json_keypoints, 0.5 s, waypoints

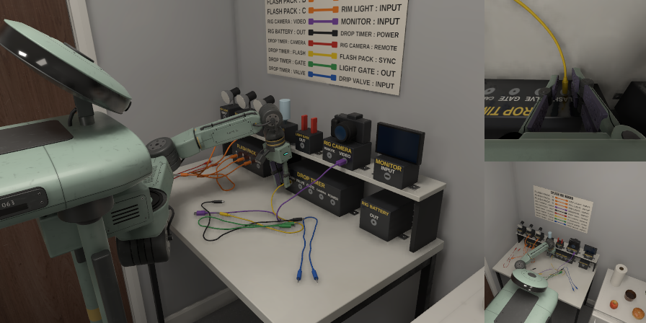R 783 164 56, 19 0 -98, -2 100 0, 23. Base. Camera 4 -787 630, 50 78 -37, 83 -56 -6
{"arm": {"points": [759.7, 163.4, 173.4, 783.4, 142.3, 55.7, 782.8, 184.8, 55.6]}, "base": [0.0, 0.0, 0.000]}

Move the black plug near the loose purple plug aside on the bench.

{"arm": {"points": [692.5, 187.2, 209.4, 710.5, 163.6, 91.2, 715.2, 205.8, 91.1]}}
